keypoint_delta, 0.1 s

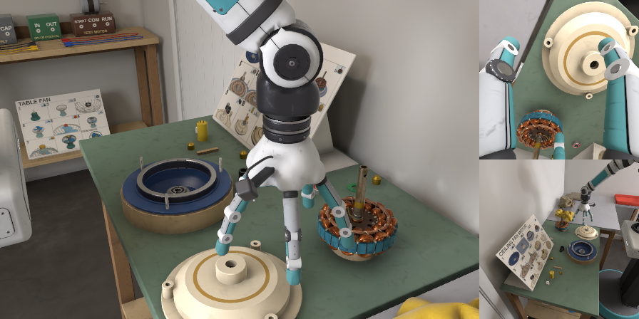R 55 388 532, 0 100 1, -7 -1 100, 158, tips 0 -90 147, 85 -27 147, 53 73 147, -53 73 147, -86 -28 147. Base. Camera 511, -1 46 89, 100 1 0

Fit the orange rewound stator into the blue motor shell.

R499500501501499500500500500t500500500i501500500m500500500r500500500l501500500 B504477497
